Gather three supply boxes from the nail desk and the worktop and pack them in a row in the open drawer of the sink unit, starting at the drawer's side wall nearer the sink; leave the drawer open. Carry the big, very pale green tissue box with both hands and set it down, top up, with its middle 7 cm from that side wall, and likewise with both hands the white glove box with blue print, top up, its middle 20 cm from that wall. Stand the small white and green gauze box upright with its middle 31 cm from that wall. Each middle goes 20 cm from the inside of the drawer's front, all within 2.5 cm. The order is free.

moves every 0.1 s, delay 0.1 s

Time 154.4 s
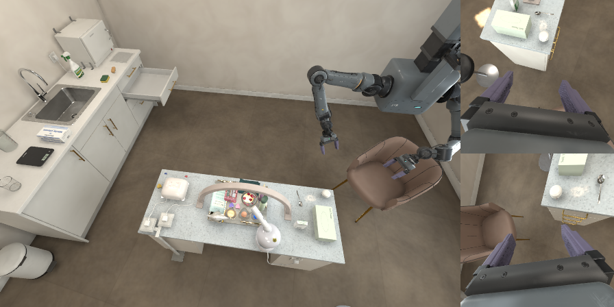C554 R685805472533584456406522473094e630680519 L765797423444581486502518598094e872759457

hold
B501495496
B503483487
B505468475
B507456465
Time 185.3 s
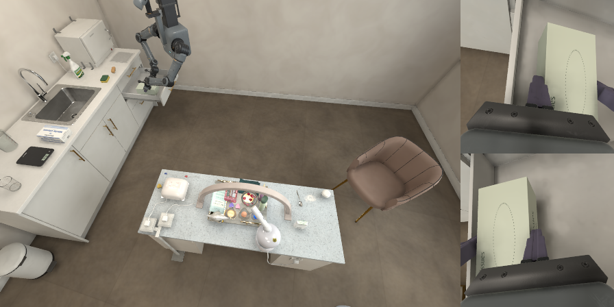C554 R256885782445583491504513599000e255777842 L252885749449583524522486596000e349808688

R499514495 L501513506
R499510495 L501510506
R499506495 L501506506
R499503496 L501503505
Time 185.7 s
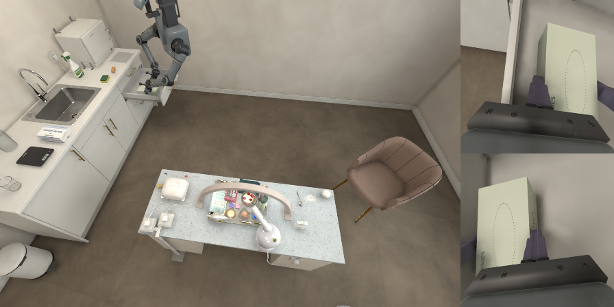C554 R256892782445583491504513599000e256781839 L252892748449583524522486596000e348808691

R499501497 L501501503
R499501499 L501499501
R500500501 L500494498
R500500501 L500484497500500500500
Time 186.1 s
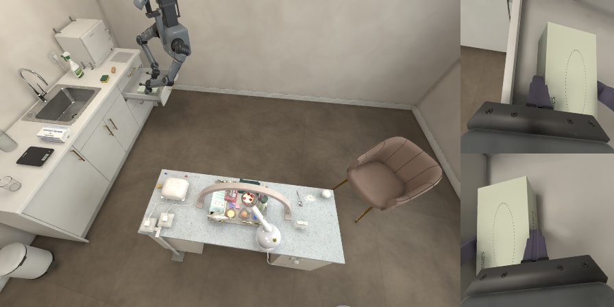C554 R256892782445583491504514599000e256781839 L252892748449582525523485596000e348808691

L499473496
R499499498 L499471496
R499499494 L499474495
R499500489 L499478492
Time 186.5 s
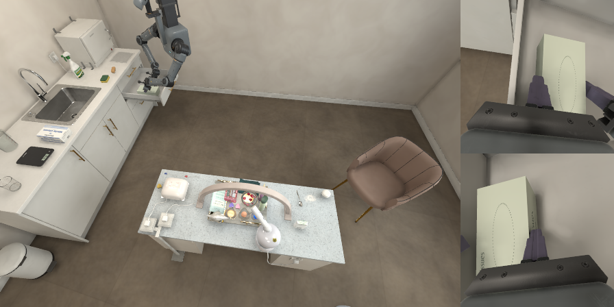C554 R256892782445583490504514599000e256781839 L252882747449582524523485596000e349807685

R498500485 L499482490
R497500483 L498484489
R497500484 L498485489
R498500487 L498487491e503500495
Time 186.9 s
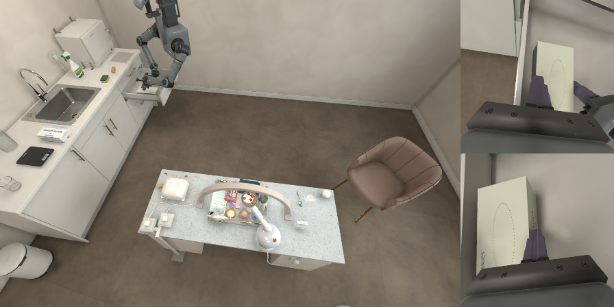C554 R255892775445583490504514599000e256783837 L251872743449582524523485596000e350806680

R499500490 L500492494
R500500494 L500496497
hold
hold
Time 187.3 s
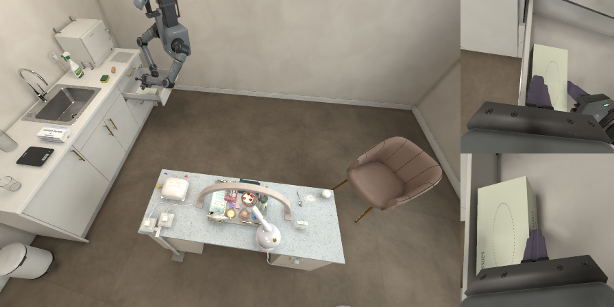C554 R255892772445583490504514599000e256784836 L251869740449582525523485596000e351806679

hold
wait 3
R499500501
hold
hold
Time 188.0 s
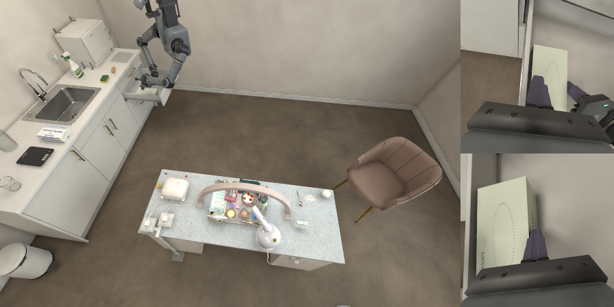C554 R255892772445583490504514599000e256784836 L251869740449582525523485596000e350806679

L499499500
R500499501 L499497497
R500498503 L499496494
R501497504 L499493489
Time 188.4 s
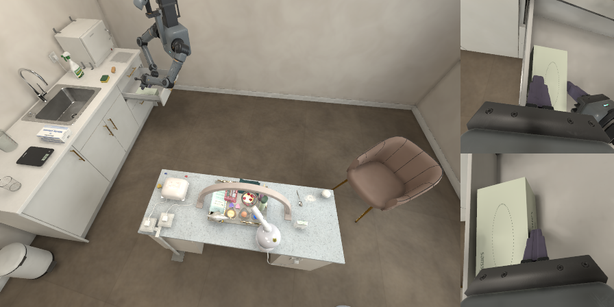C554 R254892773445583490504514599000e256784836 L250868739449582525523485596000e350806679

R502494505 L499491487
R502481505 L499491489
R503468504 L501491492
R503459504 L502492496
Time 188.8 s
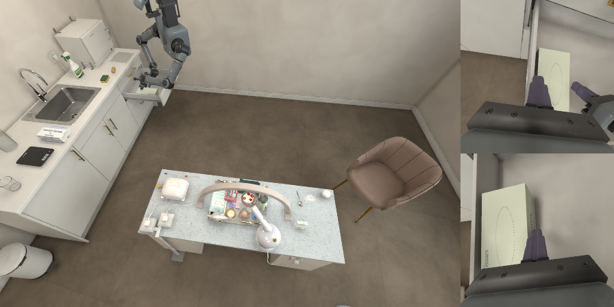C554 R255886775445583490504514599000e255781839 L250865734449582524523485596000e351805676

R503454502 L503493496
R502455496500499501500 L503491491500499500500
R501460489500498501500 L502489485
R498469481500498501500 L501488481500498501500
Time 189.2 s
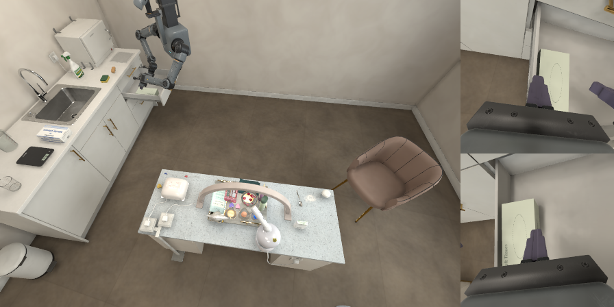C554 R257866774444582489502515599000e255772847 L251861731449582524522485596000e352804673

R496477479500498501500 L500488479500497501500
R495480478500497501500 L500489477500497500500
R492479469499496501500 L498486469500497501500
R488478459499496502500 L497481460500496502500
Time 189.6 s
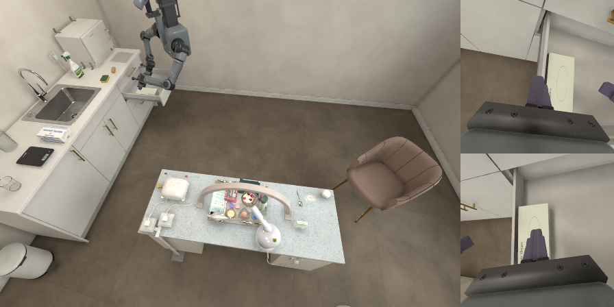C554 R255856765444582487498514599000e263778854 L251855721447582522518486597000e355803668

R487478454500496502500 L498479453500495502500e510493482
R486476452499495502500 L497478451499495501500e509492482
R487477454499495502500 L497478453499495501500
R486476453500495503500 L496478454500494502500
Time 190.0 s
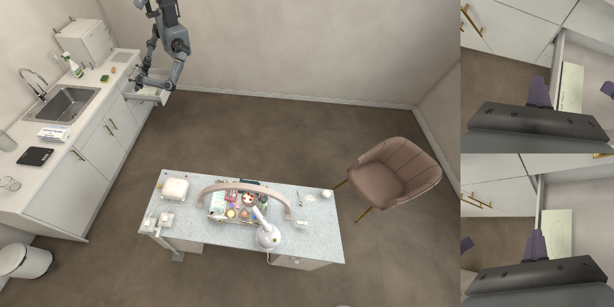C554 R250846745444581482491515598000e275798847 L250846701443580517511487598000e359799659

R487476453500494503500 L496478453500494502500
R488477453499494502500 L497478452500495502500
R488478453499495502500 L497478453500495502500
R489478453500495502500 L497478453500494501500
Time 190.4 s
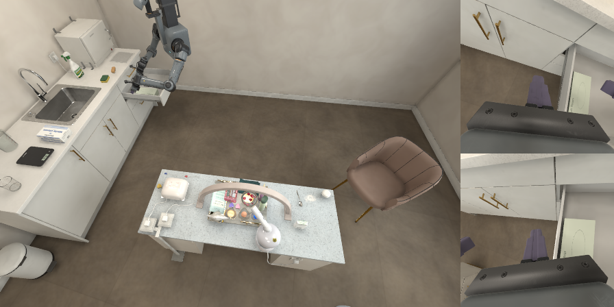C554 R245836724443579477482515597000e278808828 L249836680439578513503487599000e362794651

R488477453500494502500 L496478452500494501500
R488477454499494502500 L497478452499495502500
R489478454499495502500 L497478453499495502500
R489478454500495502500 L497478453500495502500e502488490
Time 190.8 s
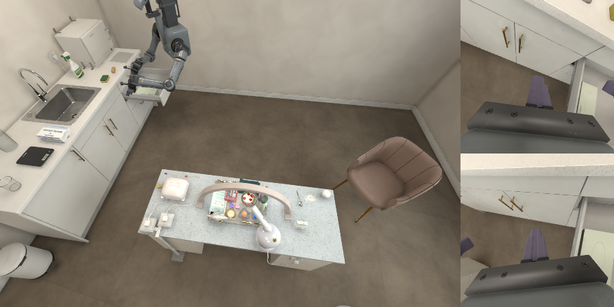C554 R240826703442577472473514595000e277810807 L248826659437577507495487599000e364787644

R489477453500495502500 L497478452500494502500
R489478453499494502500 L497478453500494502500
R489478454499494502500 L497477453500495502500
R488477454499495502500 L498478452499495501500
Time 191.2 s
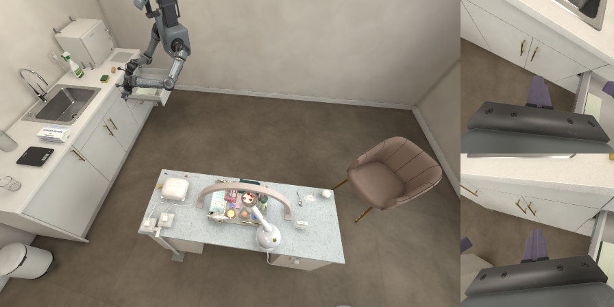C554 R235816682443575467465513593000e274806787 L246816637434575502487487598000e365781640

R489477454499495502500 L497478453499494501500
R489478455500495502500 L497479454500494502500
R491483464500495501500e501480470 L498483463500496502500
R495488475499496501500e503488481 L499488474499497501500
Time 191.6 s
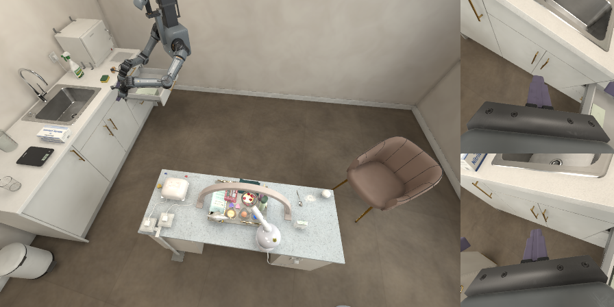C554 R229805660444574462457513589000e272793765 L245805615432573496479487597000e363771635

R498495488 L500494488
L500499497
hold
hold
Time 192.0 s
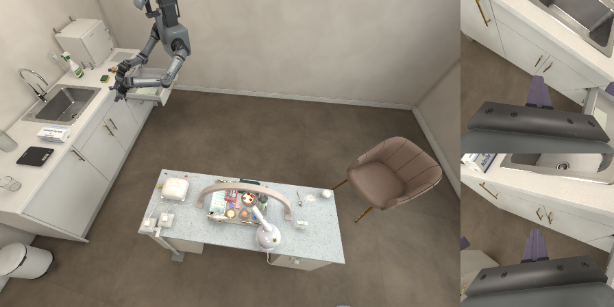C554 R229804657444573461455513589000e273792763 L245804612432573494478487597000e362770635

hold
B501502499
B504506497
B507512495
B511517492
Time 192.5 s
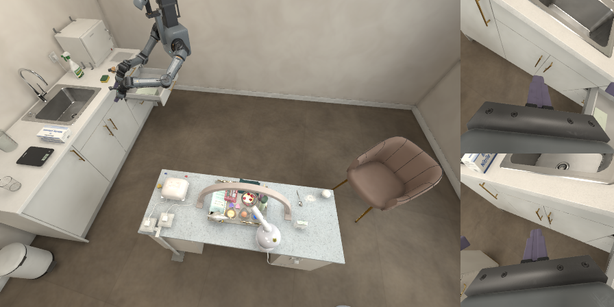C554 R228804656444573461456513589000e273792761 L244804611432573495478487597000e361770632

R500499498 B514522490
B517527488
B520532486
B523536484
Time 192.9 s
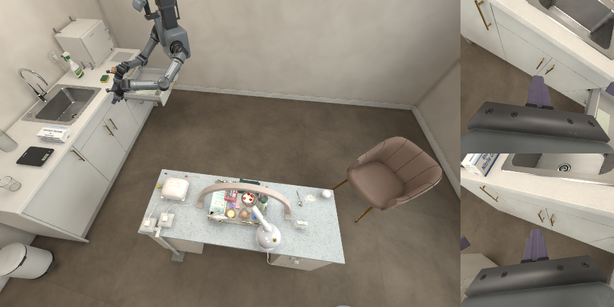C554 R226804649443573463458513590000e273792754 L241804604432573496481487597000e358770623

B525540482
B528544480
B530547478
B532550477
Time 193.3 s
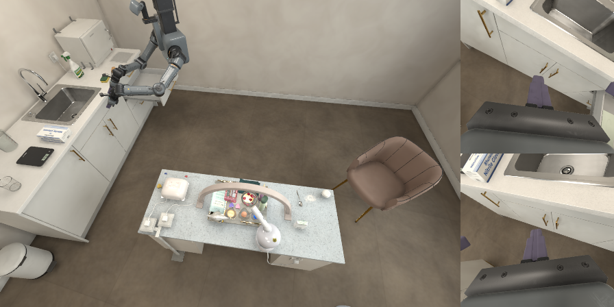C554 R221804636441573466463513592000e274792738 L233804590432573500486487598000e352770603

B534553476
B536555475
B537557474
B538559473
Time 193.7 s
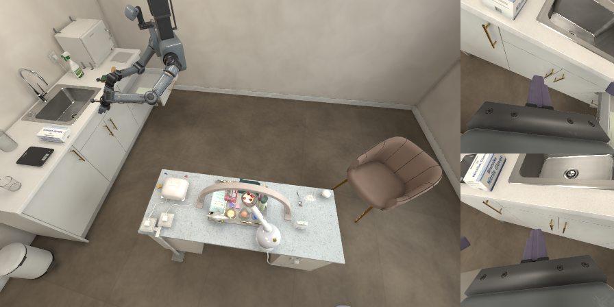C554 R212804617438573471471513595000e273792712 L220804570432573506495487599000e337770569

B538559473
B538560473
B539560473
B539560472
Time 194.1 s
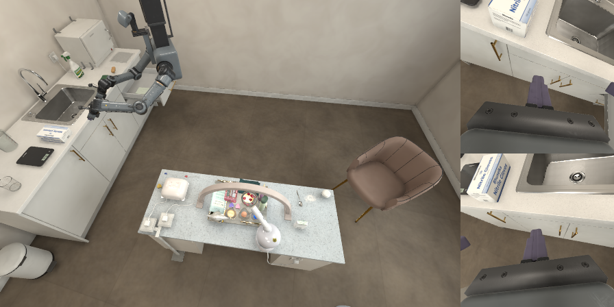C554 R203804601436573476478513597000e271792694 L207804554433573511502487599000e326770548

B538559473
B537557474
B536555475
B535554475
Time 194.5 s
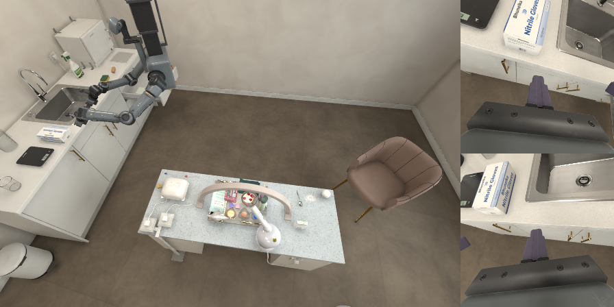C554 R190804584434573481487513598000e266792671 L191804536434573516511487599000e309770520

B533552476
B531548478
B529545480
B526541481
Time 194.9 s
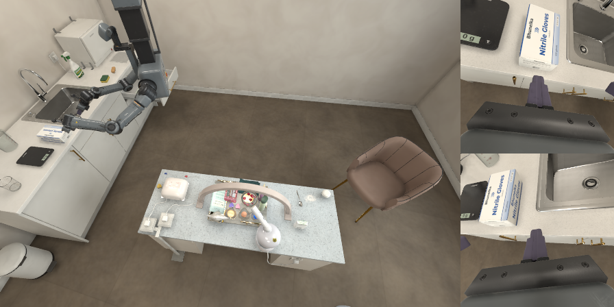C554 R179804570433573486494513599000e261792651 L176804522435573521518487598000e292770498

B524537483
B521533485
B518529487
B515524489
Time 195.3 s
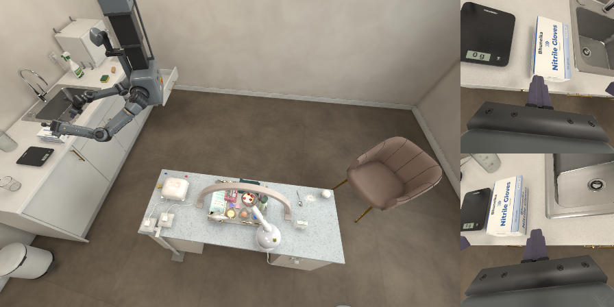C554 R169804560432573490499513599000e256792637 L164804513436573525523487596000e279770482

B512519491
B508514494
B505509496
hold
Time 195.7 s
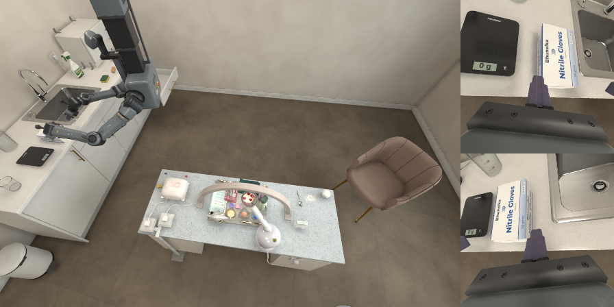C554 R164804555432573492502513599000e253792629 L158804508437573527526487596000e272770474

hold
hold
hold
hold
